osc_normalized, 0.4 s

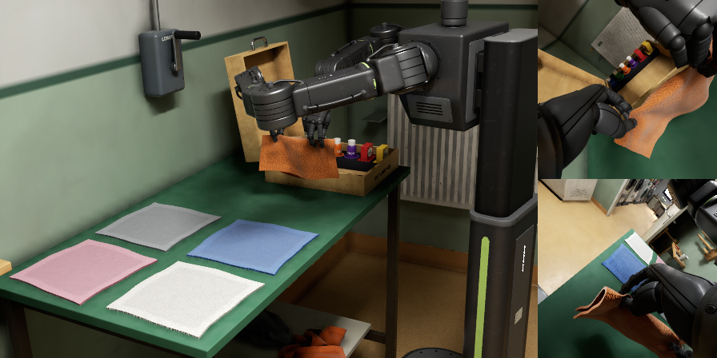R 350 154 1004, 0 0 -100, -20 98 0, 0, tips 10 38 102, 21 46 105, 0 48 105, -9 36 47, -18 35 43. L 486 183 1005, 0 1 -100, -19 98 1, 3, tips 15 -35 103, 19 -50 105, 9 -51 105, -8 -36 47, -18 -35 43. Base. Camera -709 1580 1532, 62 -71 -33, -76 -65 -4

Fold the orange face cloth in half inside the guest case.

[0.013, -0.048, 0.002, 0.000, 0.000, 0.000, 1.00, 0.000, 0.000, 0.000, 0.000, 0.000, 0.000, 0.000, 0.000, 0.000, 0.000, 0.000, 0.000, 0.000, 0.000, 0.000, 0.012, -0.053, 0.001, 0.000, 0.000, 0.000, 1.00, 0.000, 0.000, 0.000, 0.000, 0.000, 0.000, 0.000, 0.000, 0.000, 0.000, 0.000, 0.000, 0.000, 0.000, 0.000, 0.000, 0.000, 0.000]
